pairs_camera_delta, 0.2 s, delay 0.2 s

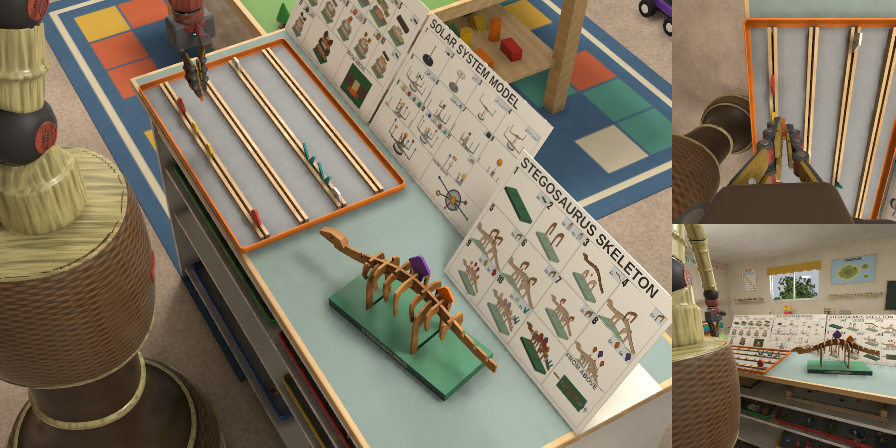R -300 -306 2082, 0 67 74, 86 -39 34, 4. Camera 1466, -1 -67 -74

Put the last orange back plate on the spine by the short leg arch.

position x=+63 y=+49 z=-69 rotation rx=-0.5 ry=-1.1 rz=-1.5 grip=-4
